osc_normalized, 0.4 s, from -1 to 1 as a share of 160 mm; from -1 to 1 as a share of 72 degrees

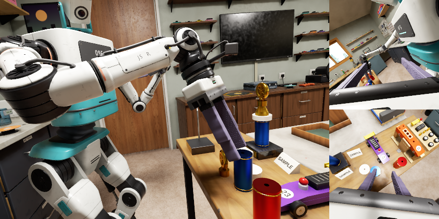R 624 -248 856, 40 -13 -91, -31 -95 0, 55. L 302 145 1067, 0 -100 -7, -91 3 -40, 128. Camera 586 -629 1031, -28 94 -20, 96 27 -10

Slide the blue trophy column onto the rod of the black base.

[0.030, 0.168, 0.004, 0.003, -0.006, 0.143, 0.14, 0.000, 0.000, 0.000, 0.000, 0.000, 0.000, -1.00]
